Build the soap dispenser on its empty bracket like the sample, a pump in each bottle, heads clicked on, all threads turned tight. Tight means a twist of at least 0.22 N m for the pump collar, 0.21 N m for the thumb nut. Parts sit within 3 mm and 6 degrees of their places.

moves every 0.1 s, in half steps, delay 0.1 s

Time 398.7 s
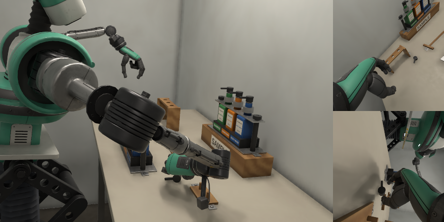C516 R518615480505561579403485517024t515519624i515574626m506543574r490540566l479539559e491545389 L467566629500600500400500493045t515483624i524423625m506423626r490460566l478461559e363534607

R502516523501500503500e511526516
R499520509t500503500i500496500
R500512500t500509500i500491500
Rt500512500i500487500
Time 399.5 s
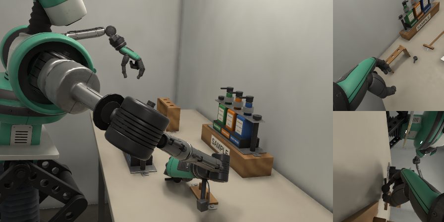C516 R519619484504560580403484517011t515528624i515564625m506544574r490540565l479539559e493550392 L467566629500600500400500493045t515483624i524423625m506423626r490460566l478461559e363534607

Rt501506499i501494499m500500497r500500497
Rm500500497r500500497l500500498e497508498
Rm500500497l500500498
Rm500500497r500500497l500500498
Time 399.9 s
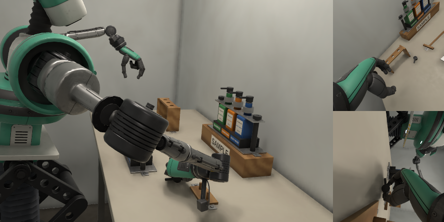C516 R519619484504560580403484517009t515529624i516563625m506544570r490540561l479539556e492551392 L467566629500600500400500493045t515483624i524423625m506423626r490460566l478461559e363534607

Rm500500497l500501498
hold
R498498499m500500497r500501499l500501498
R498488499
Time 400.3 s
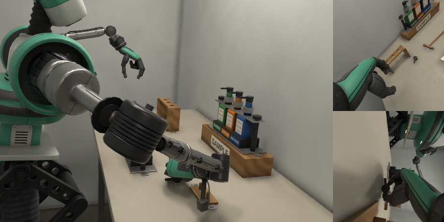C516 R519619484504560580403484517009t515529624i516563625m506544566r490540559l479540553e492552392 L467566629500600500400500493045t515483624i524423625m506423626r490460566l478461559e363534607

R500474500497502501500
R500466504487506501500m500501500r499501499
R500466507473510505500
R500470512461514509500
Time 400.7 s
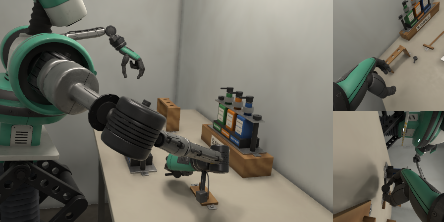C516 R519614484506565575404484521010t515529624i516563625m506544564r490541558l479541552e491550390 L467566629500600500400500493045t515483624i524423625m506423626r490460566l478461559e363534607

R502474515450518511500
R503482518445520515500
R503488518444522517500
R502492520445522520500
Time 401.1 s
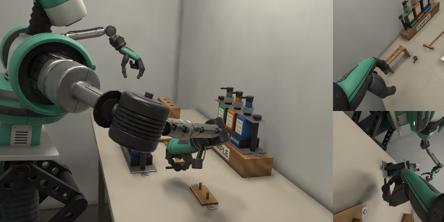C516 R519610486506588546409486538010t515529624i516563625m506545565r490541558l478541552e494547392 L467566629500600500400500493045t515483624i524423625m506423626r490460566l478461559e363534607

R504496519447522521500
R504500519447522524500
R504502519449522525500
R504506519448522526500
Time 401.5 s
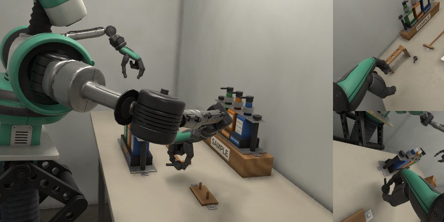C516 R519611489495599509418491557010t515529624i516563625m506545565r490541558l478541552e502547403 L467566629500600500400500493045t515483624i524423625m506423626r490460566l478461559e363534607

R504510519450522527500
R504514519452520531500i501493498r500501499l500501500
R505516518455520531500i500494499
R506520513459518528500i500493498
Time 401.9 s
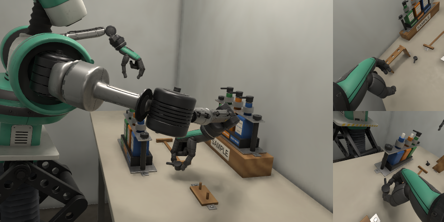C516 R520613492472593475429497570010t515529624i516563625m506545565r490542558l478541552e509549420 L467566629500600500400500493045t515483624i524423625m506423626r490460566l478461559e363534607

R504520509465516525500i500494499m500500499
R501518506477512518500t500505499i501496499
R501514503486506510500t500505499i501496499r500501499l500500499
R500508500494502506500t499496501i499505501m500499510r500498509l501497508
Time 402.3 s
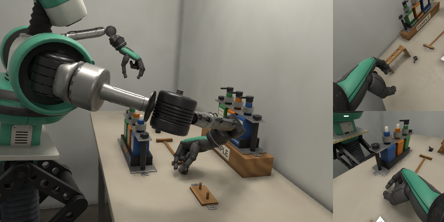C516 R520616493454579460437503577000t516536623i516556624m507545564r490542557l478542552e510554434 L467566629500600500400500493045t515483624i524423625m506423626r490460566l478461559e363534607

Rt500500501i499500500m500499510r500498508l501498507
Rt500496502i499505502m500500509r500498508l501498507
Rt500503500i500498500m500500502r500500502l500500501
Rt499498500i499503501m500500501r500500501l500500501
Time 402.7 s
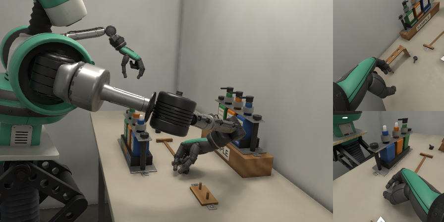C516 R520617493453578459437503578001t515535624i516558625m507543574r490540566l479539559e510555436 L467566629500600500400500493045t515483624i524423625m506423626r490460566l478461559e363534607

hold
R500492500t500498501
R500480500t500497501i500503501
R501462498505500496500t500493500i499508500
R504448498509500489500t500487500i499513500
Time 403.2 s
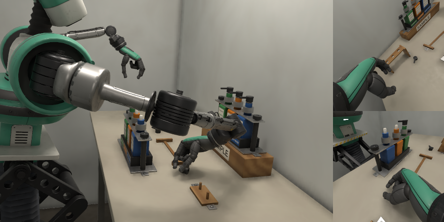C516 R520614493453578459437503578006t515532625i515562626m507543574r490540566l479539560e510554435 L467566629500600500400500493045t515483624i524423625m506423626r490460566l478461559e363534607

R509446496518500478500t500484500i499516500
R515456495529500466500t500483500i500517500
R520468491534498460500t500488500e485470422
R523478491537498460500e480476423
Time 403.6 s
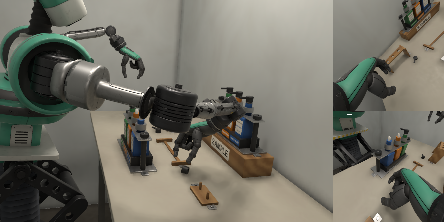C516 R523605493470591473437503578033t515514625i515581626m507543574r490540566l479539560e510548424 L467566629500600500400500493045t515483624i524423625m506423626r490460566l478461559e363534607

R520486491535498463500
R516492493530500467500
R510496495522500476500
R505498496514500485500
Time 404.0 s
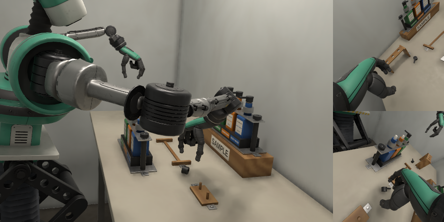C516 R528602492495600495437501578039t515509625i515584625m507543574r490540566l479539560e505545409 L467566629500600500400500493045t515483624i524423625m506423626r490460566l478461559e363534607

R501500498507500493500
hold
hold
hold
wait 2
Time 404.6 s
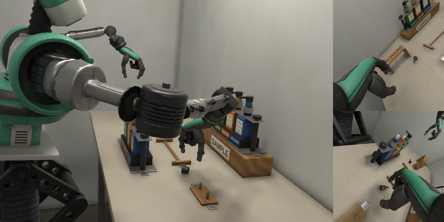C516 R528602492500600500437500578039t515509625i515584625m507543574r490540566l479539560e503545405 L467566629500600500400500493045t515483624i524423625m506423626r490460566l478461559e363534607

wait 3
R500500500503506499500t500505500i500496500
R499502502504516498500t500511500i500490500
R496504502507530497500t500503500i500495500
R492508505509542496500t501505500i501495500m500500499r500500499l500500499
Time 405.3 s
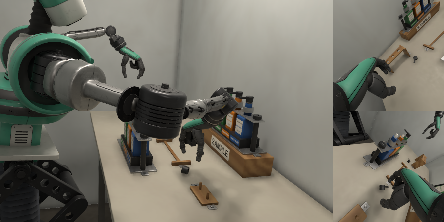C516 R528603493501600502443499582030t515516625i515578625m507543574r490540566l479539560e501545402 L467566629500600500400500493045t515483624i524423625m506423626r490460566l478461559e363534607

R491512506512552496500t501500500i500498500m499500500r501500500l501500500
R490516508511558493500t500503500i500495500r501500500
R489516510513562491500t500504500r500500501
R488518511512560489500t500502500i500498500r499500500
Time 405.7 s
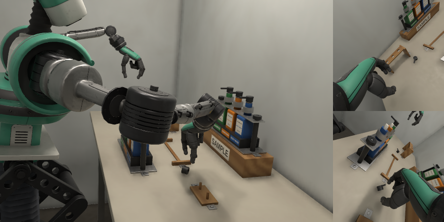C516 R527605494505600507474495596027t515517625i515575625m506543574r491540566l479539560e496544395 L467566629500600500400500493045t515483624i524423625m506423626r490460566l478461559e363534607

R488516511510556488500t500508499i500492499m500500499r499500499l500500499
R488516511509552489500t500502500i500499500m501500500r499500500l499500500
R491518511508550491500t500505499i500496499r500500499
R493520512506550490500t500499500i500502500m500500501r500500501
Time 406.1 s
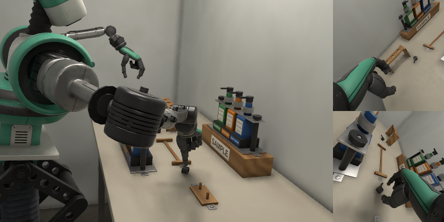C516 R525609496517598509515488598018t515523624i515569625m506543573r490540566l479539559e492544390 L467566629500600500400500493045t515483624i524423625m506423626r490460566l478461559e363534607

R496516510505542489500l501500500e510514514
R501510506503528492500l501500500
R503504502502514497500
R502502501501506498500t500499500
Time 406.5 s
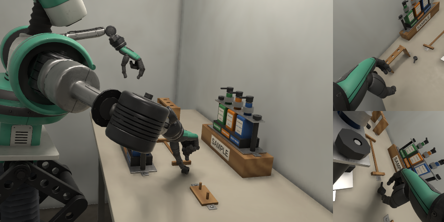C516 R524613498525597506541483590019t515523624i515571625m506543574r490540566l479539560e493547391 L467566629500600500400500493045t515483624i524423625m506423626r490460566l478461559e363534607

hold
hold
hold
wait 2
R506512502
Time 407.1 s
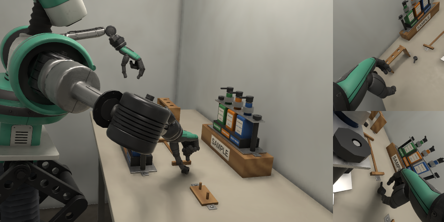C516 R524613498526596506543483588020t515522624i515571625m506543574r490540566l479539560e493548392 L467566629500600500400500493045t515483624i524423625m506423626r490460566l478461559e363534607

R512524503
R511532502
R504530500t500502500i500499500
R500520500t500508500i500493500
